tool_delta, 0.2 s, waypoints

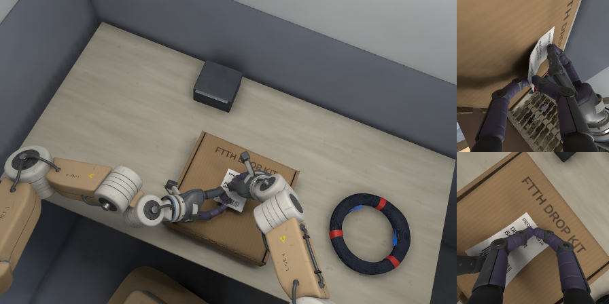R 116 956 284, -21 88 42, 89 0 46, 0, tips 0 -6 145, 0 8 146. L 76 939 213, 78 59 23, 35 -70 62, 0, tips 0 5 146, 0 -7 146. Base. Camera 1864, 8 93 35, 100 -9 0

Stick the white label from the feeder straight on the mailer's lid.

R496499506t500504499i500494498 L499500499t500493497i500510496 B500500500
